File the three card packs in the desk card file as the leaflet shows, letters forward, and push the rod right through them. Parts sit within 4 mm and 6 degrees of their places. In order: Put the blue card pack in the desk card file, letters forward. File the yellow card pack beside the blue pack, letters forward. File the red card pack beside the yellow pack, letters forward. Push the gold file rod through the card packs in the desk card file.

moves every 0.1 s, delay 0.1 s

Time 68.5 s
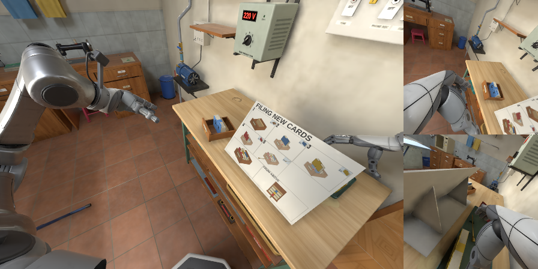C544 R641618333485598488444502583104t506464618i525636617m506637618r489637614e657544236 L463570347578562510538466414104t509510633i525388635m506387635r489387631e369584297

R520512501500506488500e501507500
R524512503501506486500
R526512503502506484500
R527510505503506483500e501507500
R526507507505506482500e501509498
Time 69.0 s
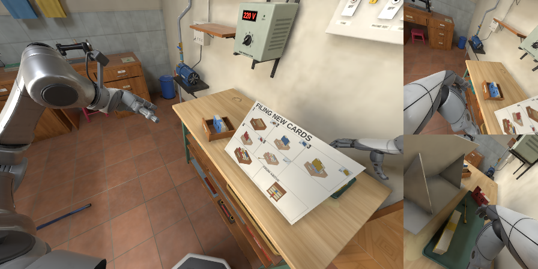C544 R654625335508599490455513588104t506464618i525636617m506637618r489637614e657546235 L463571347578562510538466414104t509510633i525388635m506387635r489387631e369584297

R524505509507505481500
R519501512509504482500
R514497514511502483500
R507494514513499483500
R502493513513498484500
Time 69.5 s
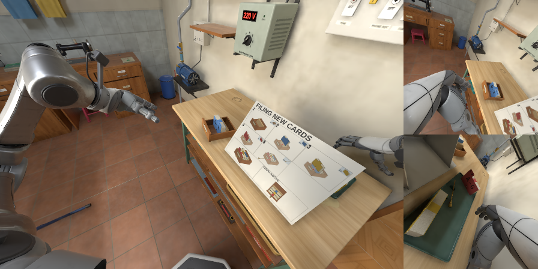C544 R665625342537593504464511593104t506464618i525636617m506637618r489637614e657549233 L463570347578562510538466414104t509510633i525388635m506387635r489387631e369584297

R499492508513497485500e501506492
R499491503512496486500e500501493
R497491499510495486500e500500492
R492493497509494488500e500499492
R486494496509492490500e500499491
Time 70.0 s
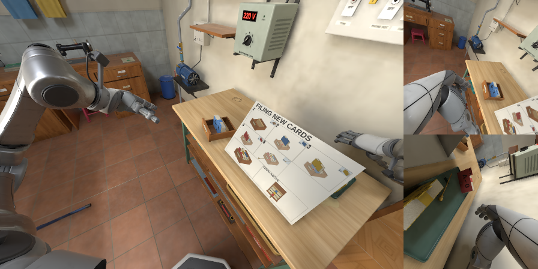C544 R664620345557579524459502591104t506464618i525636617m506637618r489637614e658549229 L463570347578562510538466414104t509510633i525388635m506387635r489387631e369584297

R482497494508491491500e500498492
R479500492506490492500e500498493
R477502491504490494500e500498494
R478504490503490495500e500497495
R479505489503491497500e500496495
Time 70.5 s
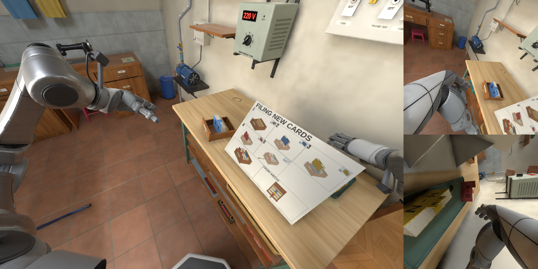C544 R654620342561567542444499583104t506464618i525636617m506637618r489637614e657547225 L463570347578562510538466414104t509510633i525388635m506387635r489387631e369584297

R480506488502492498500e500498495
R482506489501493498500e500501496
R486504491500494498500e500499498
R490503493500495499500e500500498
R494502495e500499500
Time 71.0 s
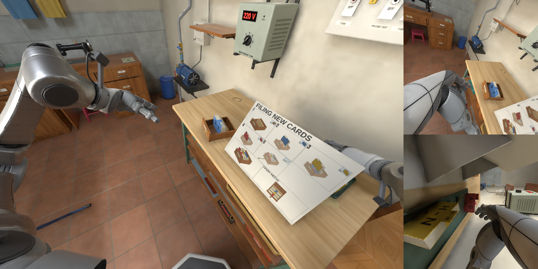C544 R646623338558564550435500576104t506464618i525636617m506637618r489637614e657546223 L463571347578562510538466414104t509510633i525388635m506387635r489387631e369584297

hold
hold
hold
hold
R495503497t500502500i500498501m500498502r500497502
R491508494500502500500t500504503i500496504m500495504r500494505
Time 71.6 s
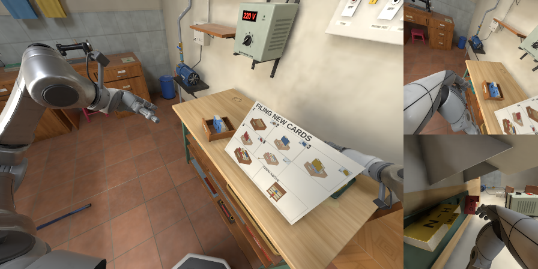C544 R645624337557564551434500575104t506465618i525636617m506636618r489637615e657547223 L463571347578562510538466414104t509510633i525388635m506387635r489387631e369584297

R487514491500503500500t500504504m500495504
R485516490500503500500t500504506i500497504m500496504
R485517491500502500500t500503503i500498501m500499501
R488517492500502500500t499509505i500494503m500496502
R491516494t500501500i500499501m500499500
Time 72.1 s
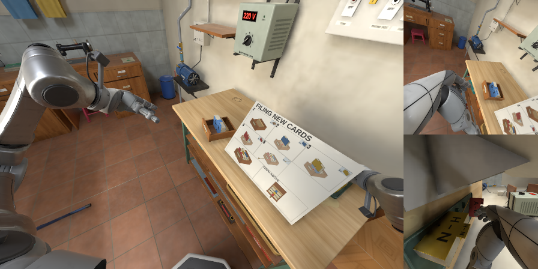C544 R638633333560565548438500578104t507471624i525631622m506631623r489631619e658554224 L463571347578562510538466414104t509510633i525388635m506387635r489387631e369584297

R494514496t500499500
R495511497m500502500
R497508497m500501500
R498505498
hold
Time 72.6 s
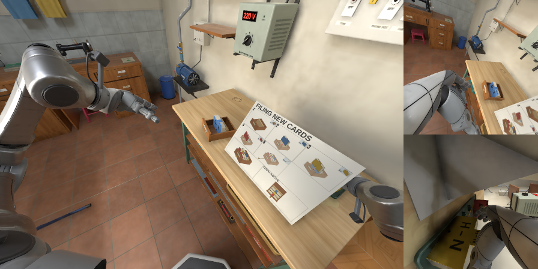C544 R636638332560565548438500578104t506471624i525631623m506631623r489631619e658559224 L463571347578562510538466414104t509510633i525388635m506387635r489387631e369584297

hold
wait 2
Rt500502501i500497502m500498501r500498501
Rt501506502i500494504m500495504r500495504
Rt501510503i500494504m500491506r500492506
Rt501510504i500495504m500495504r500496504
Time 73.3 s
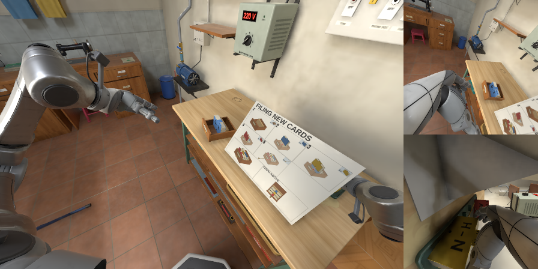C544 R636638332560565548438500578104t507474625i525626626m506626627r489627623e658559224 L463571347578562510538466414104t509510633i525388635m506387635r489387631e369584297

R499500499i500495503m500495503r500495504
Rt500502501i500495503m501500500r500496502
R500500499t498497499i500494502m500497501r500494503
Rt497509504i500490503m500494501
Rt498522507i500485504m500491502
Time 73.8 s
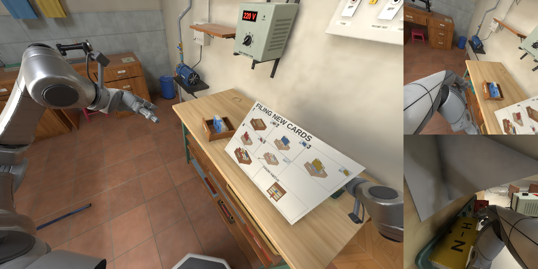C544 R636639332560565548438500578104t507478628i524620629m507621630r489619627e658559224 L463571347578562510538466414104t509510633i525388635m506387635r489387631e369584297

Rt498523507i500488503m500493501
Rt499520505i499482507m500486506r499498502
Rt500517503i499486507m499489506r499494503
Rt500517503r500491503
Rt500527504i499481505m500488502
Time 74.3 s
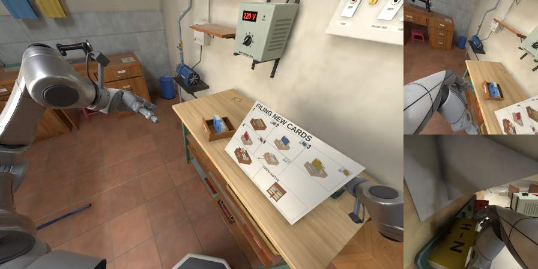C544 R636638332560565548438499578104t508482629i524619632m506618634r488613631e658559224 L463571347578562510538466414104t509510633i525388635m506387635r489387631e369584297

Rt500531505i500478506m501487502
Rt500531505
R501500500t499530504i499477505
R501496500t499530504i499477506
R503491501t499529504m501486502
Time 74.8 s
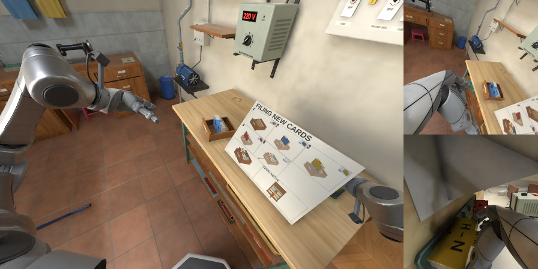C544 R636638332559565548438499578104t508485630i525619632m507619634r489610631e658559224 L463571347578562510538466414104t509510633i525388635m506387635r489387631e369584297

R506485503t499529504i498476506
R510480505500500499500t499528503
R514477506t499528503
R516477508t499528503
R514481507t499528503
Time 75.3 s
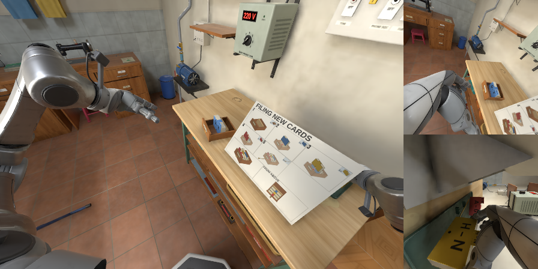C544 R642629335560564547438500578104t508486631i526621631m508620634r489610631e658551223 L463571347578562510538466414104t509510633i525388635m506387635r489387631e369584297

R510486505t499527503
R505491502t499527503i497474507m499484502
Rt499527503
Rt499527503i497473507
R500499499t499526502i497472507
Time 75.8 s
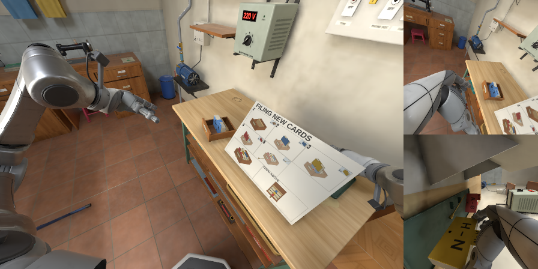C544 R645625337560564547438500578104t508487631i526622631m507621633r489610631e657548223 L463571347578562510538466414104t509510633i525388635m506387635r489387631e369584297

Rt499526502m500483502
Rt499526502
R499500499t499526502
R498505498t499526502i497471507
R498512497501500500500t499525502
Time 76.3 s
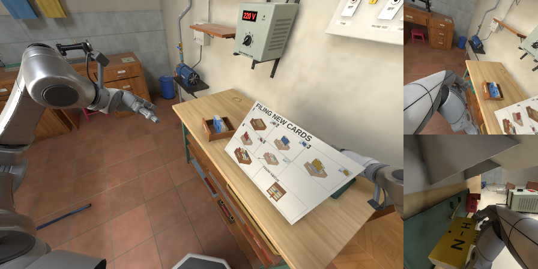C544 R645626337560564548438500578104t508487631i526622631m507621633r489610631e658549223 L463571347578562510538466414104t509510633i525388635m506387635r489387631e369584297

R498517496t499525502
R497520495501500500500t499525502
R497518496501500500500t499525502
R498514497t499525502e500513502
R498509498t499525502e500507504
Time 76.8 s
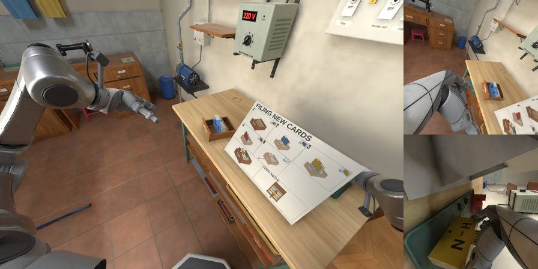C544 R644636336560564548438499578104t508487631i526622631m507621633r489610631e658557223 L463570347578562510538466414104t509510633i525388635m506387635r489387631e369584297

R498505499t499525502
R499502499t499525502i496470507
Rt499525502
Rt499525502i496471507
Rt499525502m500483502
Rt499525502i497471507
Rt499525502
Rt499518503i497478507m500488502
Rt500506501i499493503m500496501
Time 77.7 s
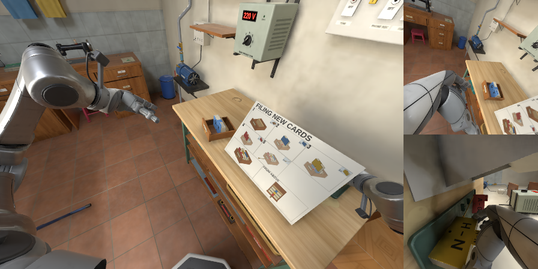C544 R644638336560564548438499578104t508487631i526622631m507621633r489610631e658558224 L463570347578562510538466414104t509510633i525388635m506387635r489387631e369584297

Rt500499500i500500499m500501500
Ri500500499r500501500
Rt500500499m500500499r500502500
R499498500t500502500i500501500m500501499
R499499501t500499498i499502498m500503497r500504500
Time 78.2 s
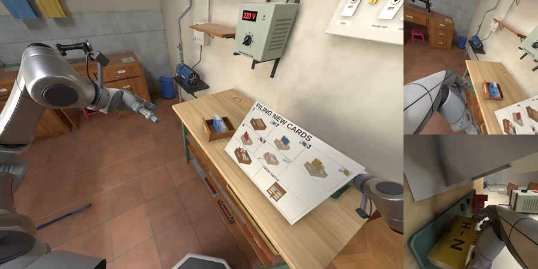C544 R644638336560564548438499578104t508484630i526624629m507623632r489611631e658558224 L463570347578562510538466414104t509510633i525388635m506387635r489387631e369584297

R500500502500501500500t499495497i499504497m500505495r500508497
R502502502t499491495i499504495m499505494r500509495
R502503503499502500500t499493497i499502498m499502497r500508495
R502503503t500497499i500499500m499499499r500509494
Rr500506496
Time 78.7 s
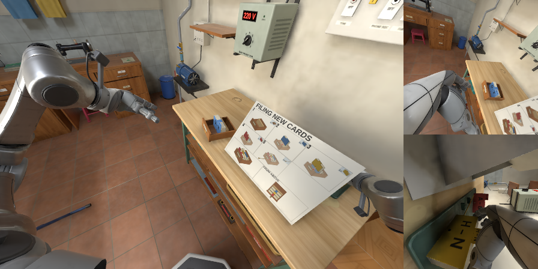C544 R645639337561564547439500580104t507478626i525628625m506628627r489621626e658560226 L463570347578562510538466414104t509510633i525388635m506387635r489387631e369584297

Ri500498501
R500499499
hold
R500499499
hold
Rt500502500i500498501m500498501r500499501
R498499498t501505502i500495503m500495503r500496503
R497499497m500495503
